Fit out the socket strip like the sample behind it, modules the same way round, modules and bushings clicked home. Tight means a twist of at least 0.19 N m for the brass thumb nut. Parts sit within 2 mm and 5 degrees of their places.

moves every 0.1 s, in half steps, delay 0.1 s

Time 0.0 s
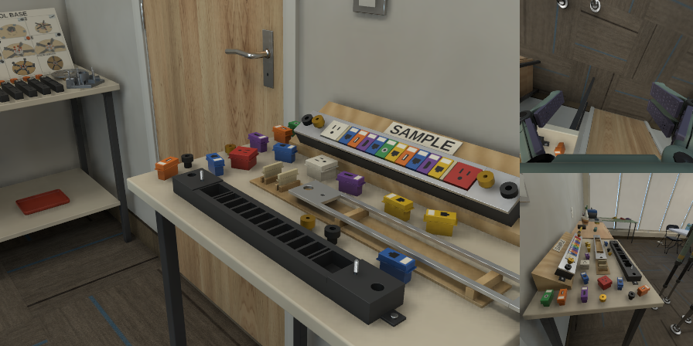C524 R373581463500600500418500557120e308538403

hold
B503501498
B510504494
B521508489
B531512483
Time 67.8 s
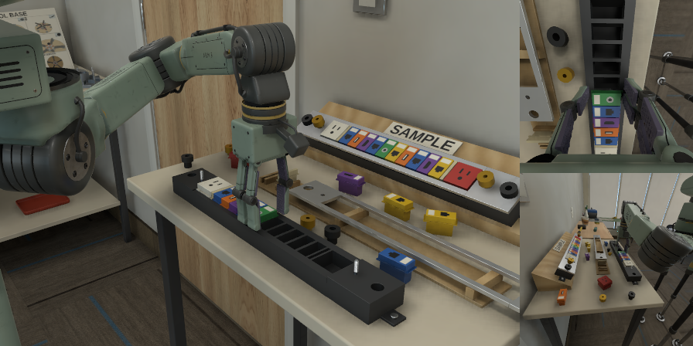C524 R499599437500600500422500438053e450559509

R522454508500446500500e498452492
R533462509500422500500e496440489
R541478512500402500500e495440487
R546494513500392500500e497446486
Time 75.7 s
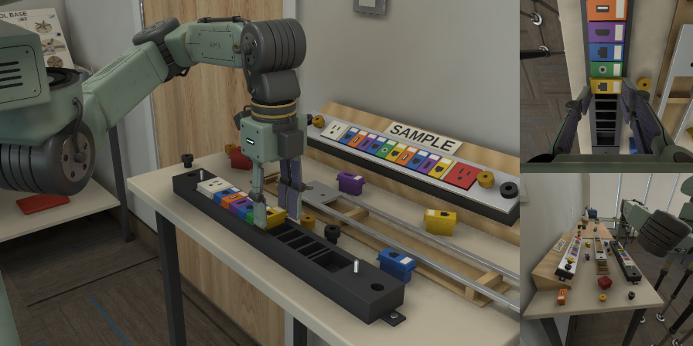C524 R502599432500600500579500561043e453552507

R500534500
R500532500
R500532500
R500530500
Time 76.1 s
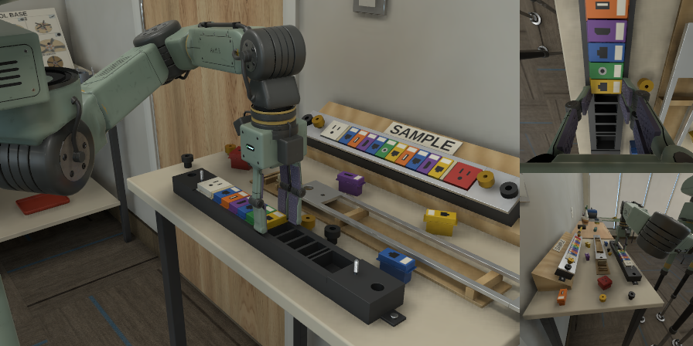C524 R502601432501600500579499561043e454553507

R500520500
R500510500
R500502500e496498501
R500496500e496494501
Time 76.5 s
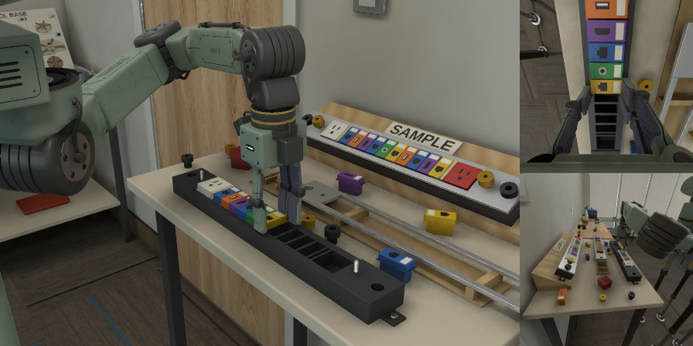C524 R502601432501600501579499561043e454553507

hold
hold
hold
R500498500
R500500500498500500510
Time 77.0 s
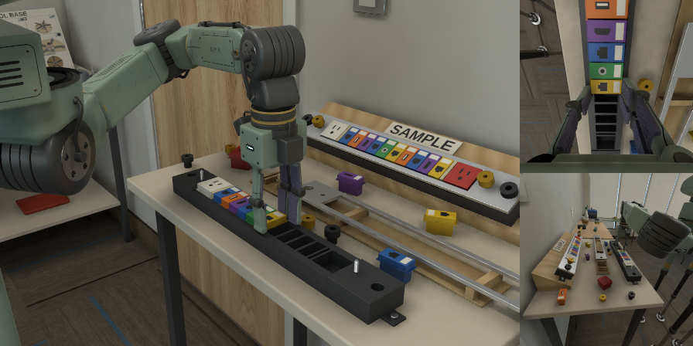C524 R502601432501600500579499561043e453552507

R500502500
hold
hold
R500498500
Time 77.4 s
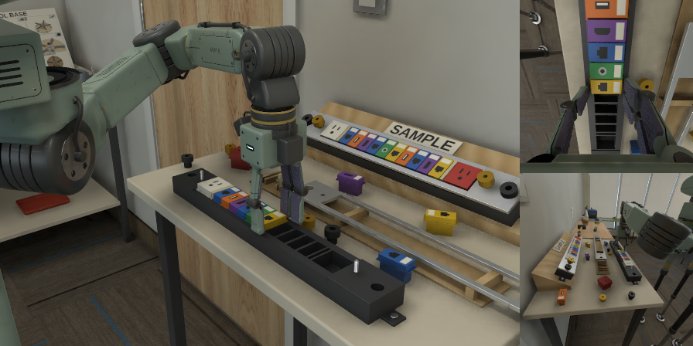C524 R502601432500600500579500561054e453552507

R500488502
R502474508500498500500
R502452528500490502500
R505430552500480502500
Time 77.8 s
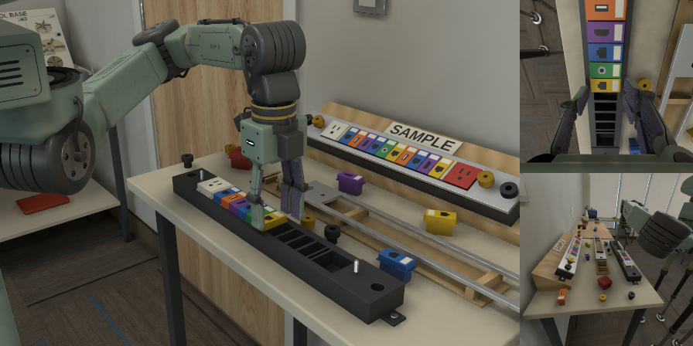C524 R503597433500600500579500562053e451551507

R508422584500466500500e422442506
R509428611500456500500e401436505
R511448629502450500500e409462505
R512472632500450500500e430492507
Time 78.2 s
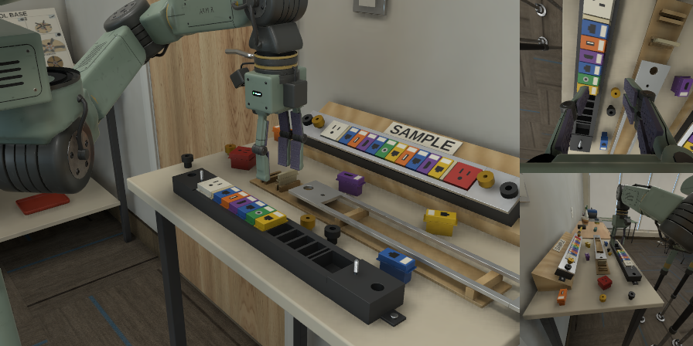C524 R504583449500600500563500577053e438542508

R513488638500446500500e438502507
R513498636502446500500e452504504
R513502636502446502500e464502502
R513502636502446502500e476500501
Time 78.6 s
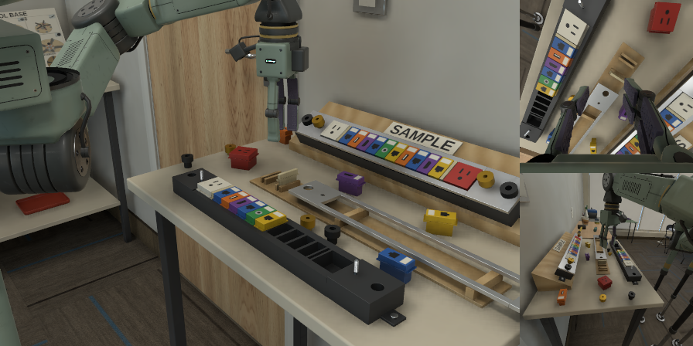C524 R506579477500600499530501595053e425542509

R512502634502448500500e484496499
R513502636502448500500
R515502636502446500500
R515506636502446500500
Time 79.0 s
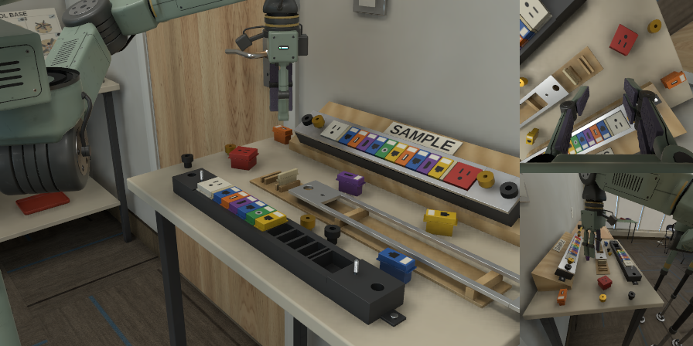C524 R508579510500600499487501599053e422542510

R514518634504446499500e525504501
R513534630504448499500e533510503
R511552612502456500500e532522506
R510566588502466500500
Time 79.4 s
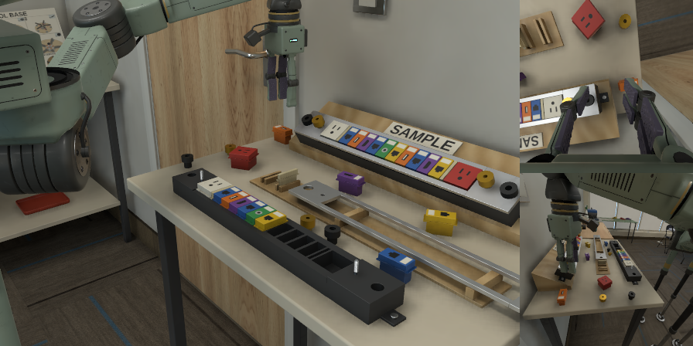C524 R510582534500600499455501589053e426543510

R508560556504478501500
R506540527504490499500
R504520509502496500500
hold
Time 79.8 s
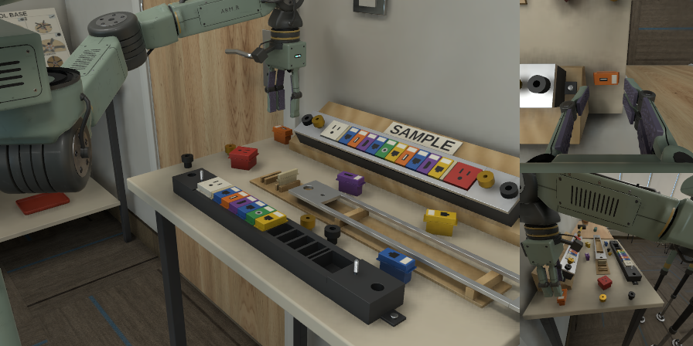C524 R511593547500600499440500580053e430549511

hold
hold
R502508500500500500497
R502518500500498500500
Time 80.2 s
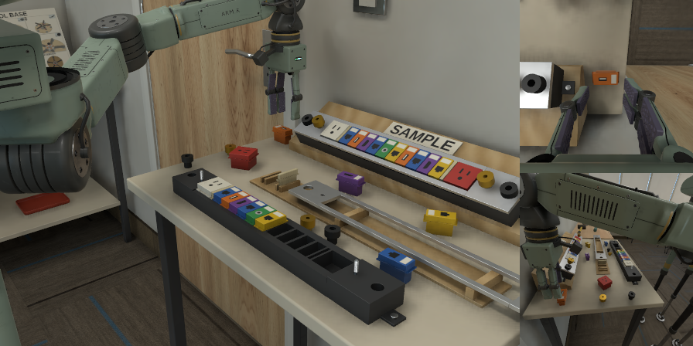C524 R512594547500600500439500579053e430549511

R503528497
R502532498
R500530500
R498524500e494504501
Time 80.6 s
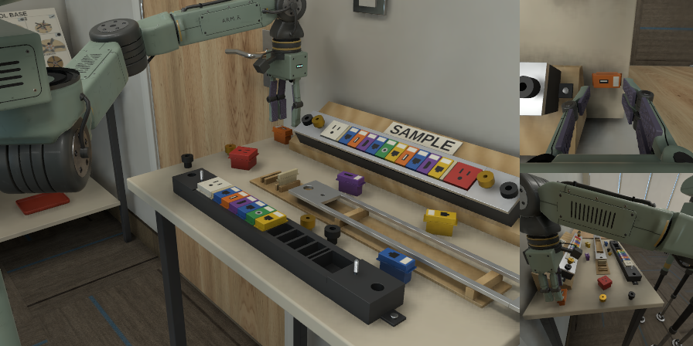C524 R512600547500600500439500579050e430553512

R500516500
R500508500500498500483
hold
R500502500500500500500
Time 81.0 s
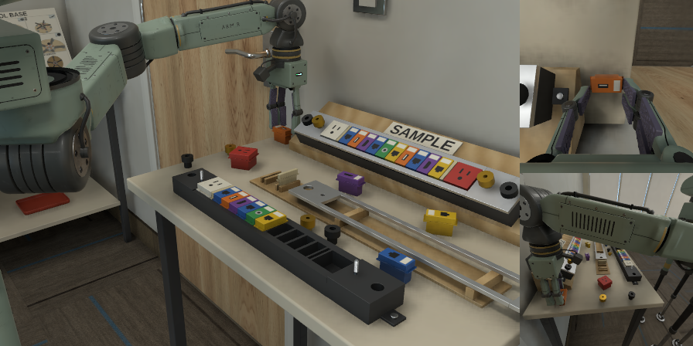C524 R512603547500600500438500579050e430553512

hold
hold
R500500500
hold
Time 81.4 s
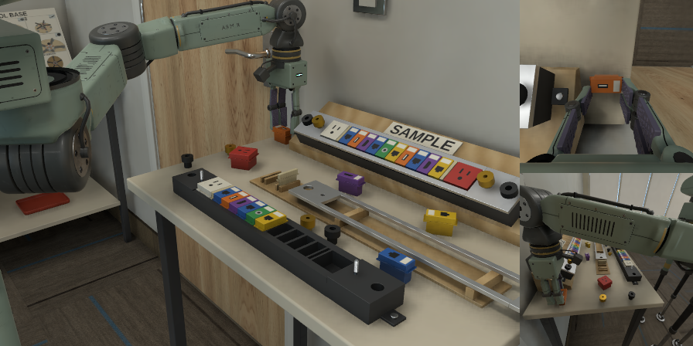C524 R512603547500600500438500579044e430553512

hold
R500498500
R500488500
R500474500
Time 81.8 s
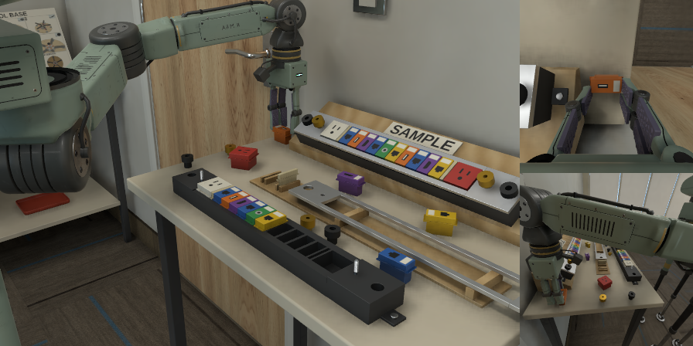C524 R512603547500600500438500579043e430553512

R499450496
R500430490500504500500
R500420469500512500500e498458488
R498426443500522500500
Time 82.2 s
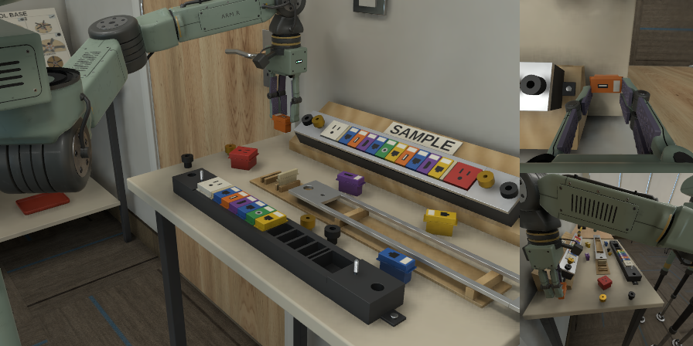C524 R512593546500600500439500579043e430549511

R494448413500532500500
R493468389500542500500
R492486375498548500500e471490498
R492496365498552500500e479492498
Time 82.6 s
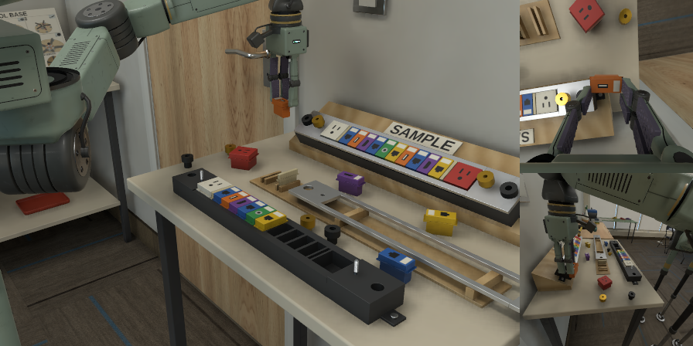C524 R511582530501600501458499591043e425543510

R492500365498552502500e490498500
R494502364498552502500e498500500
R493502362496552501500e510502500
R494502364496552501500e520502500
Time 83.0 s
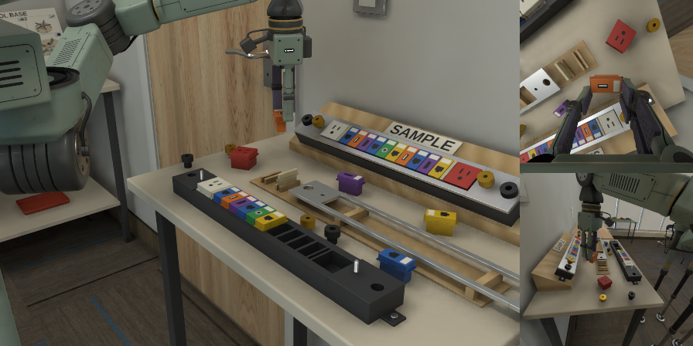C524 R510581501500600501494499600043e422541510

R494500364498552500500e533502499
R493500362498552500500e542498497
R493500360498552500500e554496495
R491502363498552500500e563496491
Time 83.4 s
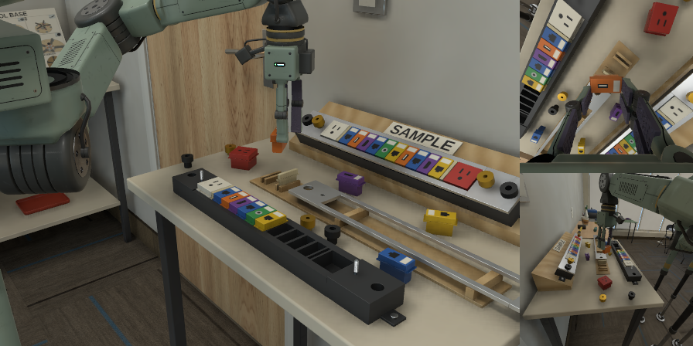C524 R508581473500600501531499595043e428541509

R494508364498552500500e574494484
R494516366498550500500e584498480
R494534375498548500500e585504478
R494550393498540500500e577512479
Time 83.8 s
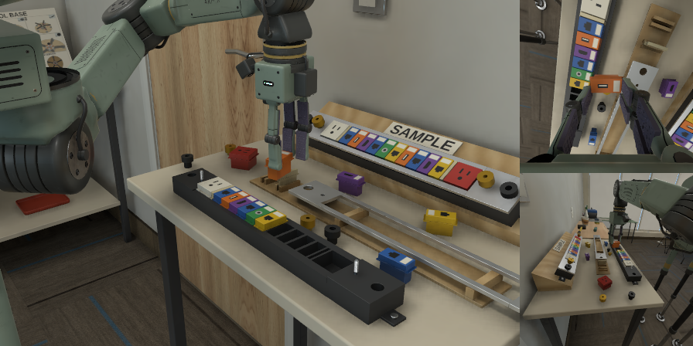C524 R507583442500600501567499575043e448539505

R496548423498530500500e558514484
R498530453496518501500
R499516478
R501508494
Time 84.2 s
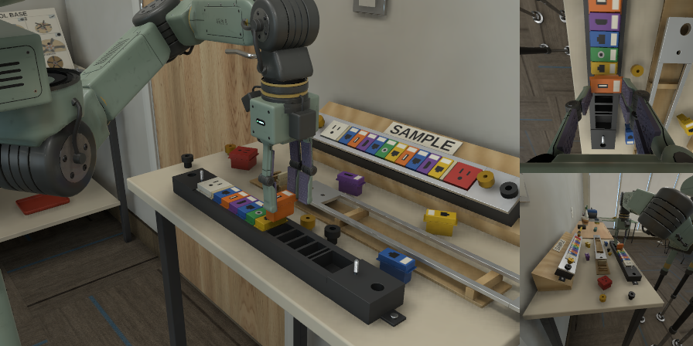C524 R506591428500600500580500560043e457542502

R500504500
R500502500
hold
hold
R502506500
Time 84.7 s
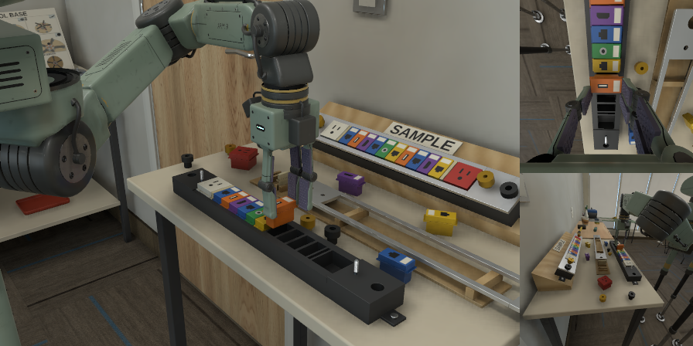C524 R506592427500600500580500561043e457542502

R502512500
R500514500
R500514500
R500518500
